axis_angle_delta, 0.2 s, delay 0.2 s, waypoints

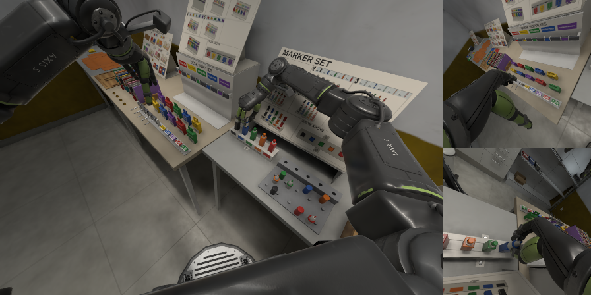R 574 -233 113, 4 3 -100, -16 99 2, 12, tips 14 33 124, 24 60 125, 6 60 125, -10 43 56, -22 42 51. L 555 99 300, 0 0 -100, -100 0 0, 96, tips 15 12 123, 21 -106 124, 4 -106 125, -13 -107 122, -28 -104 102. Base. Camera 101 -17 523, 64 -14 -76, -21 -98 0

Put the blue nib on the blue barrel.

right position: -0.2 -0.2 0.0; rotation: 0.00 -0.01 -1.00 39.7; gripper: 0.0; thumb: 0.1 1.4 -0.5; index: -0.2 -0.6 -0.3; middle: 0.0 -0.6 -0.2; ring: 0.0 0.0 0.0; little: 0.1 -0.1 0.1
left position: -0.1 0.0 0.0; rotation: 0.07 -1.00 0.05 0.1
base: 0.0 0.0 0.0
